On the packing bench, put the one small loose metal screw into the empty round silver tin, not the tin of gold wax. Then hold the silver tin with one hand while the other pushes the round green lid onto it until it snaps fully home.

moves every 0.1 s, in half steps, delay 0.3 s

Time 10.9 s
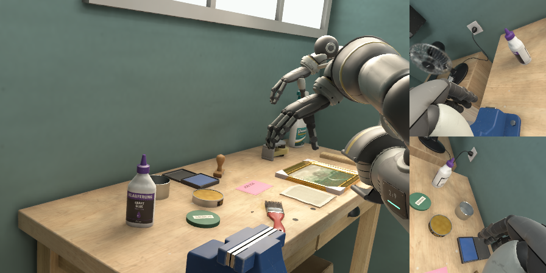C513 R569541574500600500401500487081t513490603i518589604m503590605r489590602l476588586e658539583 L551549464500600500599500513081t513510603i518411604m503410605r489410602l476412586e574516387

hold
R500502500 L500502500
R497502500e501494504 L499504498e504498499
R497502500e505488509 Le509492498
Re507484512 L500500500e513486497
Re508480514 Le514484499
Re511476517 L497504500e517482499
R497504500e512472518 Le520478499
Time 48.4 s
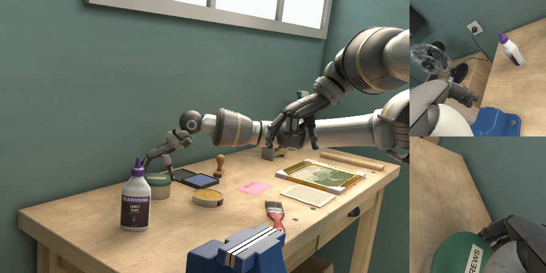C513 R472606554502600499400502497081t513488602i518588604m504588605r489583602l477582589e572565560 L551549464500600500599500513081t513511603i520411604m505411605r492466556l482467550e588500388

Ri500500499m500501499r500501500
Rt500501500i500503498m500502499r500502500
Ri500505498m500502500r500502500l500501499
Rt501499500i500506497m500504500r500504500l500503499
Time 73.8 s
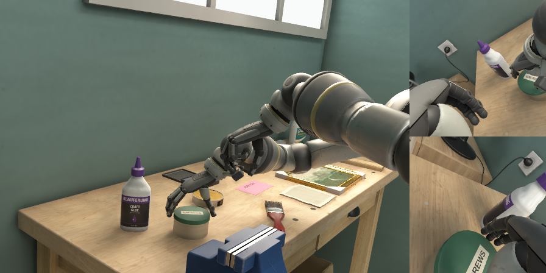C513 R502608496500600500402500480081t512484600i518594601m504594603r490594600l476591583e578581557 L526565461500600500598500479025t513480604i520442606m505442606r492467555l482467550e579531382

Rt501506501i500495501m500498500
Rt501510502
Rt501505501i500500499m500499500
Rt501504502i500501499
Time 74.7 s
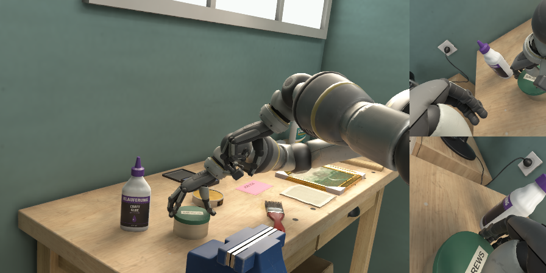C513 R501608496500600500402500480081t512483599i518591603m504590605r490588602l476585587e578581557 L526565461500600500598500479025t513480604i520442606m505442606r492467555l482467550e579531382

R500482500t500504502i500501499
R501486502
hold
hold
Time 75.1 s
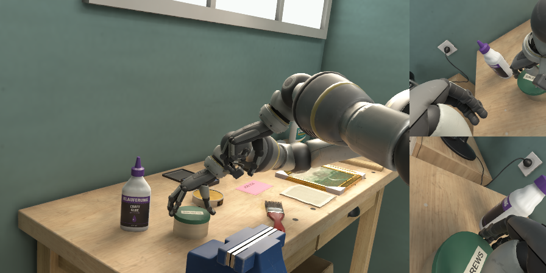C513 R502606496500600500402500480081t513485600i518591604m504590605r490588602l476585587e578581557 L526565461500600500598500479025t513480604i520442606m505442606r492467555l482467550e579531382

hold
hold
Rt500512504i500494502m500492501r500497500l500499501
Rr500493500l500496502
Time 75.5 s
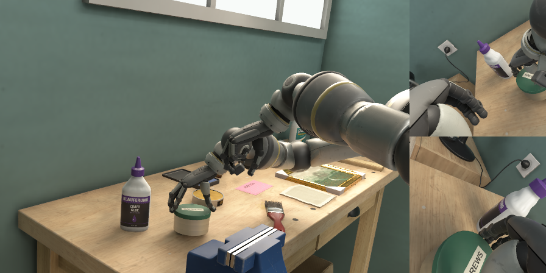C513 R502605496500600500402500480081t513485600i518591603m504590605r490588602l476585587e578580557 L526565461500600500598500479025t513480604i520442606m505442606r492467555l482467550e579531382

Ri500494502r500492500l501495503
Rt499511504m500495500
Rt500507503i500494501m500497500r500502500l501500500
Rt500503501i500496500m500497500r500499500l500501500
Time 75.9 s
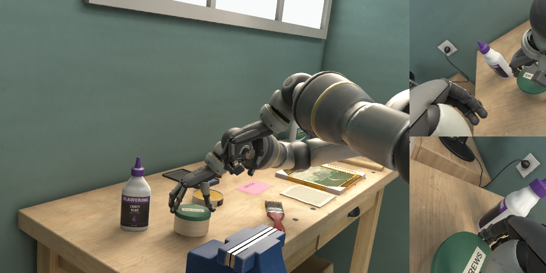C513 R502605496500600500402500480081t513487601i518588604m504587605r490584602l476584588e578580557 L526565461500600500598500479025t513480604i520442606m505442606r492467555l482467550e579531382

Rt500504501i500498500m500501500r500505500l499506497
Ri500497499m500495500r500499500l500496502
hold
R498500504t500501500i500499499m500497500r500501500
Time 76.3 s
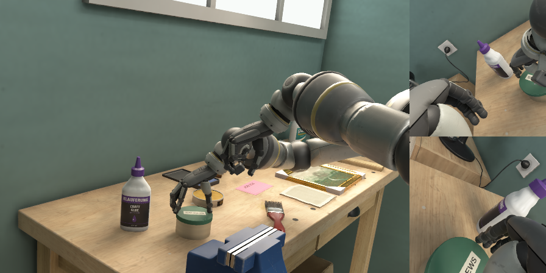C513 R502604496500600500402500480073t513495604i517580607m504582605r490581602l477581590e578580557 L526565461500600500598500479025t513480604i520442606m505442606r492467555l482467550e579531382

R491496515503500500500m500499500r500500499l500497501
R482492529506500501500t501500500i500505500m500506500r500504500l499509496
R475490543506500501500t500499500i500506500m500507500 L500500500
R473490552504500502500t500497499i500505499l500506498e501480520
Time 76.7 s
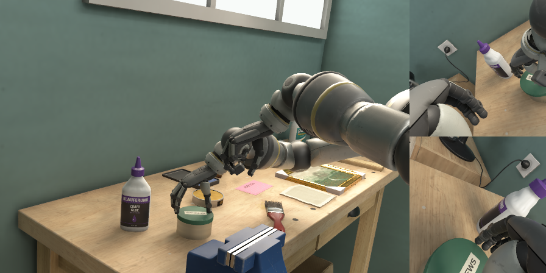C513 R502604497500600500402500480070t512496605i517578606m504578605r490581602l477576591e578580557 L526565461500600500598500479025t513480604i520442606m505442606r492467555l482467550e579531382

R469494561504500502500t500497499i500502499r500501500l500503498e503480523
R466498563
R466500563
R466500563501500502500l500499501
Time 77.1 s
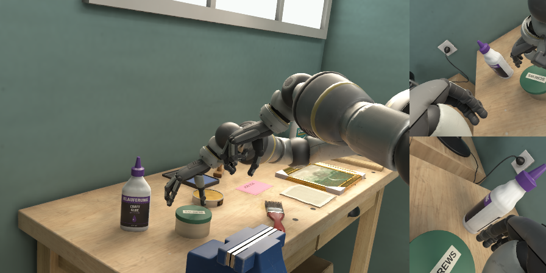C513 R497603505499600503402500480077t513495605i518585606m504584606r490585602l477584588e578577560 L526565461500600500598500479025t513480604i520442606m505442606r492467555l482467550e579531382

R466500563
R466500563503500500500l500499501
R466500563l500501499
R466500563
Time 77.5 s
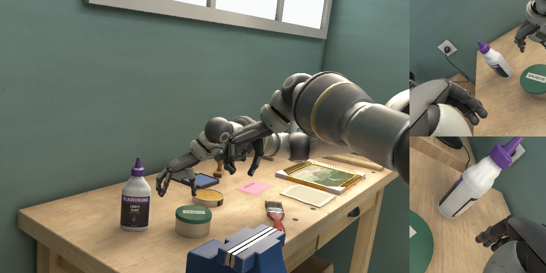C513 R489602519499600505402500480078t513493604i517582606m504585605r490586602l477585587e578574563 L526565461500600500598500479025t513480604i520442606m505442606r492467555l482467550e579531382

R467500562
R467500562503500500500
R466500563
R467502562
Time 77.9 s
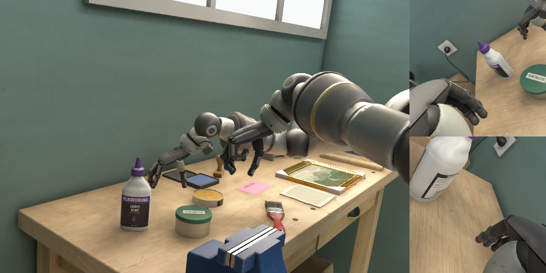C513 R482602533499600506402500480078t513493604i517582606m504585605r490586602l477583588e577571564 L526565461500600500598500479025t513480604i520442606m505442606r492467555l482467550e579531382

R469506558501500502500
R475512546
R485518530
R493520513
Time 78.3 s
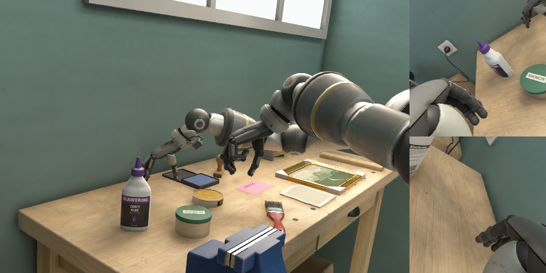C513 R475603547499600507402500480078t513493604i517582606m504585605r490586602l477582589e574568562 L526565461500600500598500479025t513480604i520442606m505442606r492467555l482467550e579531382

R498518504
R500512500
hold
hold
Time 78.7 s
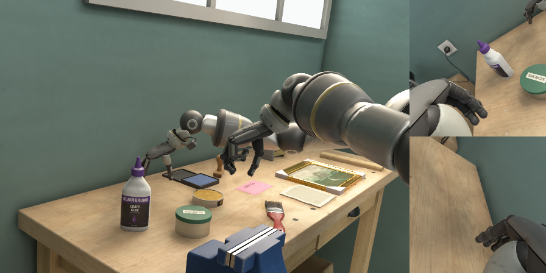C513 R471606554498600507402500480078t513493604i517582606m504585605r490586602l477582589e572567559 L526565461500600500598500479025t513480604i520442606m505442606r492467555l482467550e579531382

hold
R509496485500506500500t500497500i500506498m500503500r500503500l499505498
R518490468500514500500t500494498i500510497m500507499r500507499l500505497
R530484445497522500500t500492496i500513495m500510497r500509497l500507496e522510524
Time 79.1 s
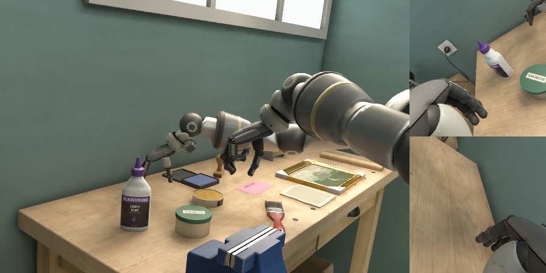C513 R471608554498600507402500480078t513493604i517582606m504585605r490586602l477582589e572568559 L526565461500600500598500479025t513480604i520442606m505442606r492467555l482467550e579531382

R539478428496528501500t500490495i500514494m500511495r500509495l500509494
R548476419496532501500t498490494i500514492m500511493r500507495l499511491
R551476413496534501500t500491495i500512493m500509494r500508495
R550484412496532498500i501510493m500505496r500507496
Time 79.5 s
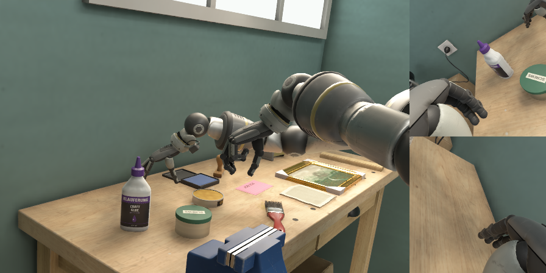C513 R476605545499600507400499492081t513486601i517591604m504593604r490593600l477589585e575569562 L526565461500600500598500479025t513480604i520442606m505442606r492467555l482467550e579531382

R550494409496530498500t501497498i501507495r500505497
R552498408496530501500l500503497
R550500409496530501500
R550500409497528500500i500503497e482516455
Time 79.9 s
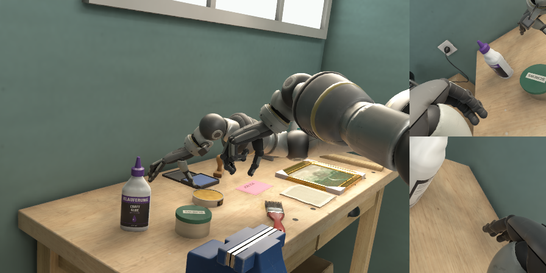C513 R487601526500600504401499516081t513476596i518602598m504603597r489603595l476596579e577573562 L526565461500600500598500479025t513480604i520442606m505442606r492467555l482467550e579531382

R548504413497528500500i500503497l499503497
R538518432497522500500i500503497
R527536453497514500500i500503497
R514536479i500503497
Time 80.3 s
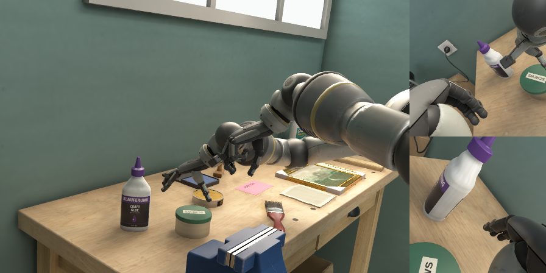C513 R498601506499600502407499538081t513475595i518603597m504604597r489604593l477597578e574578554 L526565461500600500598500479025t513480604i520442606m505442606r492467555l482467550e579531382

R505528493499502498500i500503497
R500516500i500503497
Ri500503497
Ri500503497
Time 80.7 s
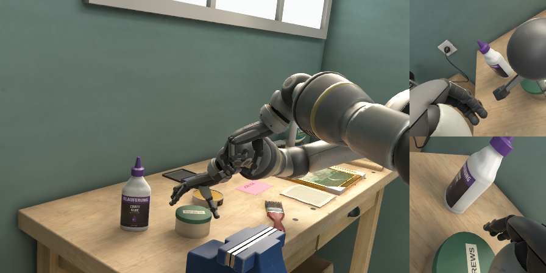C513 R503607498499600500411499546081t513475595i518603597m504604597r489604593l476598577e573583547 L526565461500600500598500479025t513480604i520442606m505442606r492467555l482467550e579531382

R500500500i500503497
Ri500503497
Ri501503497
Ri501503497
Ri500503497
Rt500503501i500490505m500498502r500497502l500498502
Rt500506503i500486507m500494504r500494504l500494505
Rt500509506m500491506r500491506l500492507
Rt500510506m500489506r500489506
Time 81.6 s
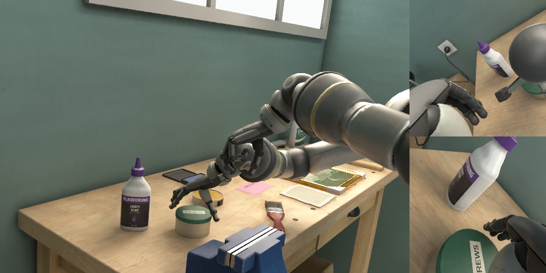C513 R503608498500600500411500546081t513475595i518603597m504603597r489604593l476599577e574583547 L526565461500600500598500479025t513480604i520442606m505442606r492467555l482467550e579531382

Rt500507504m500495503r500495503l500496503
Rt500496497m500495503r500495503l500496502
Rt500506502i500497501m500501499r500494502l501495503
Rt500514505i500495501m500500499
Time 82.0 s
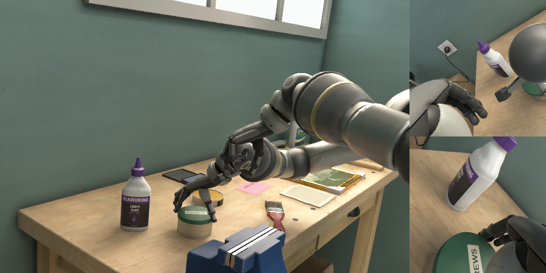C513 R503608498500600500411500546081t513482600i518589604m504593603r489593600l476591584e574583547 L526565461500600500598500479025t513480604i520442606m505442606r492467555l482467550e579531382

Rt500516506i500497501r500496500
Rt500513505i500497501l500499501
Rt501512504
hold
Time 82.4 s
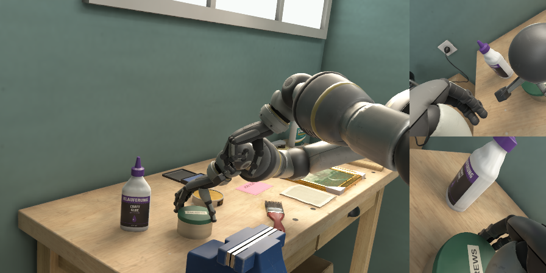C513 R503608498500600500411500546081t512483601i518588604m504592603r490587602l477586587e574583547 L526565461500600500598500479025t513480604i520442606m505442606r492467555l482467550e579531382

hold
R493502511
R486502521
R481502533
R475502543t501509503i499494502
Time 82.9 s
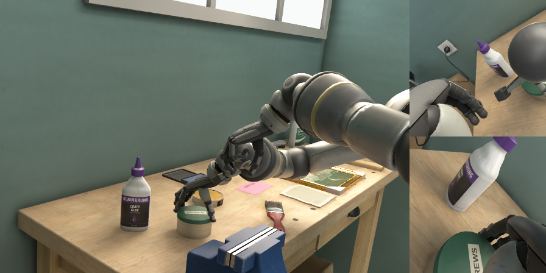C513 R503608498500600500411500546081t512485601i518590604m504592603r490586602l477586587e574583547 L526565461500600500598500479025t513480604i520442606m505442606r492467555l482467550e579531382

R472502551
R468502556
R468502556e503484523
R468502556
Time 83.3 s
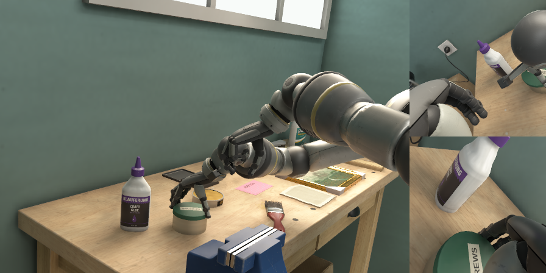C513 R499608504500600500411501546081t513485602i518590604m504592603r490586602l477585587e574582549 L526565461500600500598500479025t513480604i520442606m505442606r492467555l482467550e579531382

R468502556
R470502555
R468502556
R467502555t499509503i500494502
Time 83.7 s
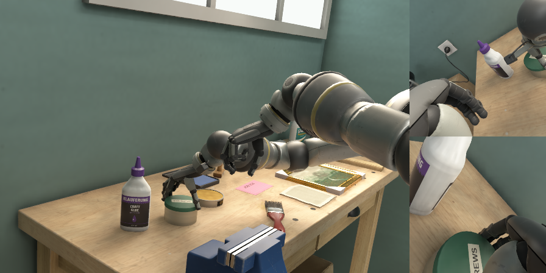C513 R492608516501600500411501546081t513485601i517589604m504592603r490586602l477585587e575579554 L526565461500600500598500479025t513480604i520442606m505442606r492467555l482467550e579531382

R468502553
R470502555
R468502556
R468502556
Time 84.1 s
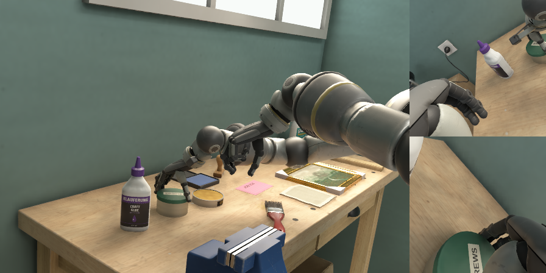C513 R486608528500600500411501546081t513484601i517589604m504592603r490586602l477585587e575577556 L526565461500600500598500479025t513480604i520442606m505442606r492467555l482467550e579531382

R468502553
R468500553
R470502552
R473502547
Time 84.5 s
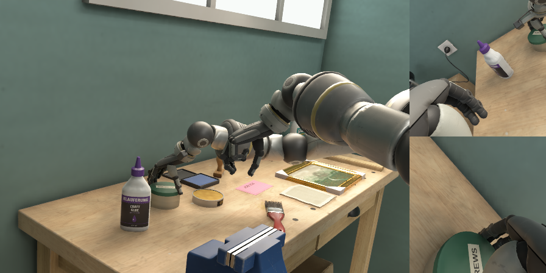C513 R479608540501600499411501546081t512484601i518589604m504592603r490586602l477585587e574574557 L526565461500600500598500479025t513480604i520442606m505442606r492467555l482467550e579531382

R479502535
R486502524
R493502513
Ri500493502
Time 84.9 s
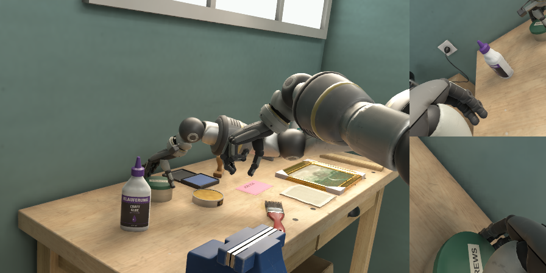C513 R473608551501600499411501546081t512484601i518589604m504592603r490586602l477585587e571570555 L526565461500600500598500479025t513480604i520442606m505442606r492467555l482467550e579531382

hold
hold
Rt500504502i500497501
Rt501500500i500501500
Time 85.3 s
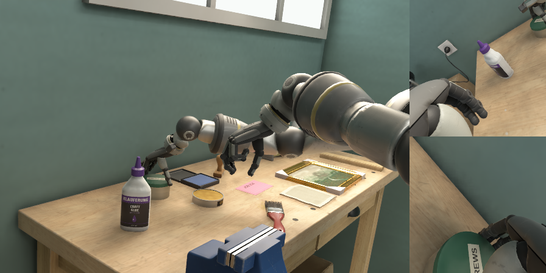C513 R471608554500600499411501546081t512484601i518589604m504592603r490586602l477585587e570569554 L526565461500600500598500479025t513480604i520442606m505442606r492467555l482467550e579531382

Rt500499500m500501500r500501500
Ri500501500m500501499l500501499
Rt500500499m500502499r500502500
Rt500499499i500501499r500502500l500502499
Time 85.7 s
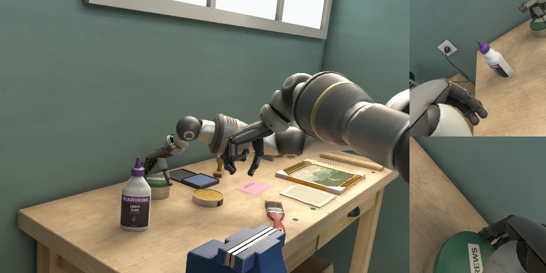C513 R471608554500600500411501546081t512483601i518590604m504592603r490586602l477585587e570569554 L526565461500600500598500479025t513480604i520442606m505442606r492467555l482467550e579531382

Rt500495497i500506496m500505497r500505499l500504497
Rt500493495i499512491m500509494r500511495l500510493
Rt498495496i499515489m500509495r500512494l499512491
Rt498499498i500507494m500505497l499511492
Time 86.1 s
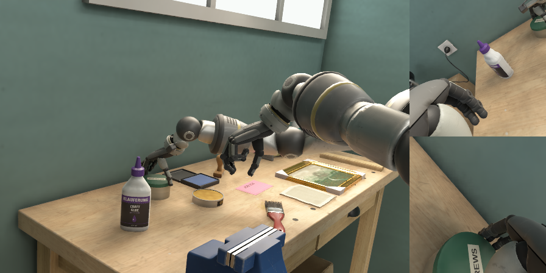C513 R471608554500600500411500546081t512482600i518590604m504594602r489589602l477585587e570569554 L526565461500600500598500479025t513480604i520442606m505442606r492467555l482467550e579531382

Rt501501500i500502499m500501500r500505497
Rm500499501r500502498
hold
Ri500499501l500501499
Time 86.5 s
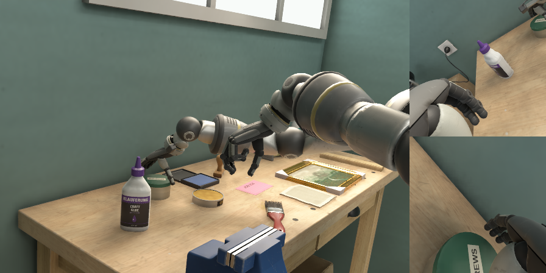C513 R471608554500600500411500546081t511477596i517603595m504603597r489601596l477597579e570569554 L526565461500600500598500479025t513480604i520442606m505442606r492467555l482467550e579531382

R500490500
R498472501
R506450501e502480519
R519432498e511478532
R539430497
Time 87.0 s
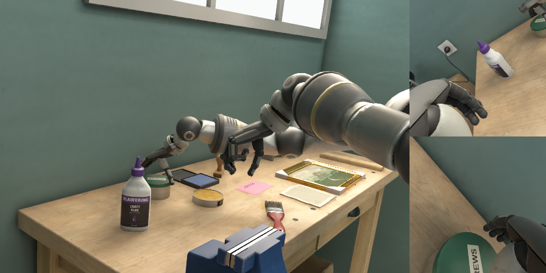C513 R471608554500600500411500546081t513477596i517601597m504602598r489602595l476599577e570569554 L526565461500600500598500479025t513480604i520442606m505442606r492467555l482467550e579531382

R557436495
R569448494
R572452494
R565456494
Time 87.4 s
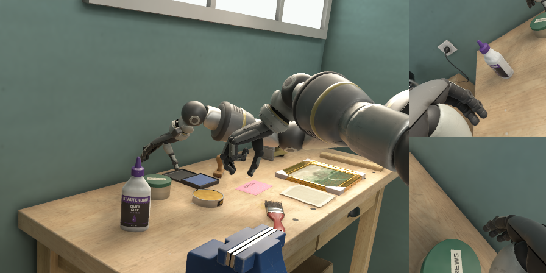C513 R475594554500600500411500546081t513477596i517601597m504602598r489602595l476599577e572565560 L526565461500600500598500479025t513480604i520442606m505442606r492467555l482467550e579531382

R549466494
R530480496
R512492498
hold
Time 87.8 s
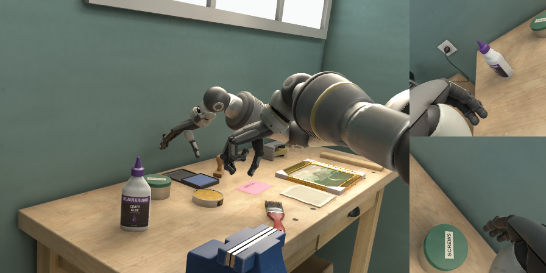C513 R490583553499600500411499546081t513477596i517601597m504602598r489602595l476599577e581565571 L526565461500600500598500479025t513480604i520442606m505442606r492467555l482467550e579531382

hold
hold
R500500500
hold
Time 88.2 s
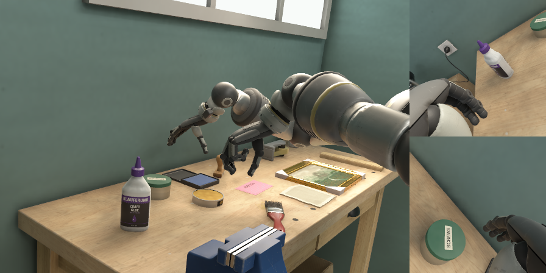C513 R494581552500600500411500546081t513477596i517601597m504602598r489602595l476599577e582564573 L526565461500600500598500479025t513480604i520442606m505442606r492467555l482467550e579531382

hold
hold
hold
hold
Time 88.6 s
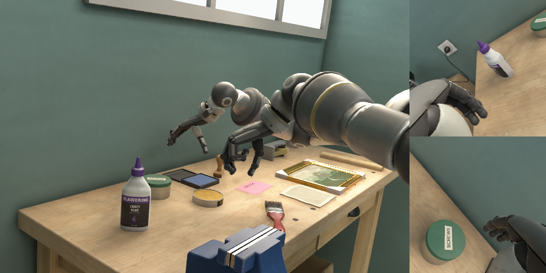C513 R494581552500600500411500546081t513477596i517601597m504602598r489602595l476599577e582564573 L526565461500600500598500479025t513480604i520442606m505442606r492467555l482467550e579531382

hold
hold
hold
hold
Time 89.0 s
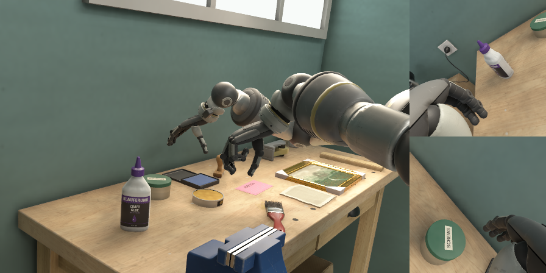C513 R494581552500600500411500546081t513477596i517601597m504602598r489602595l476599577e582564573 L526565461500600500598500479025t513480604i520442606m505442606r492467555l482467550e579531382

done
